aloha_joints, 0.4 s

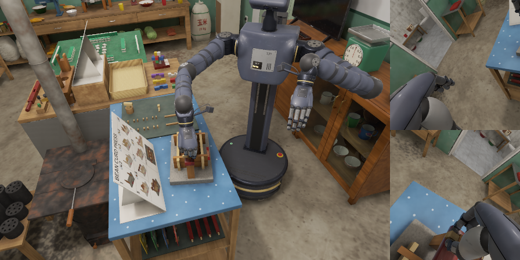R joints 84 20 -73 47 78 -68 -4, 730 -155 175, -13 -6 -99, 87 48 -14, 3, tips 17 34 124, 16 59 125, 7 45 63, -10 43 56, -22 42 51. L joints 81 50 -58 118 63 -98 58, 520 201 297, 0 0 -100, -100 0 0, 96, tips 15 12 123, 21 -106 124, 4 -106 125, -13 -107 122, -28 -104 102. Torso joints 662. Base. Camera 1402 176 957, -68 -32 -65, -38 92 -5
[1.416, 0.873, -1.007, 2.065, 1.100, -1.712, 1.018, 1.00, 0.015, 0.012, 0.123, 0.021, -0.106, 0.124, 0.004, -0.106, 0.125, -0.013, -0.107, 0.122, -0.028, -0.104, 0.102, 1.458, 0.350, -1.277, 0.821, 1.358, -1.182, -0.064, 0.03, 0.017, 0.034, 0.124, 0.016, 0.059, 0.125, 0.007, 0.045, 0.063, -0.010, 0.043, 0.056, -0.022, 0.042, 0.051, 0.662, 0.000, 0.000, 0.000]

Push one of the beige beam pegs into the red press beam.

[1.417, 0.873, -1.007, 2.066, 1.100, -1.712, 1.019, 1.00, 0.015, 0.012, 0.123, 0.021, -0.106, 0.124, 0.004, -0.106, 0.125, -0.013, -0.107, 0.122, -0.028, -0.104, 0.102, 1.493, 0.371, -1.259, 0.849, 1.366, -1.234, -0.068, 0.13, 0.016, 0.025, 0.124, 0.015, 0.069, 0.125, 0.007, 0.045, 0.065, -0.011, 0.042, 0.057, -0.022, 0.041, 0.053, 0.662, 0.000, 0.000, 0.000]
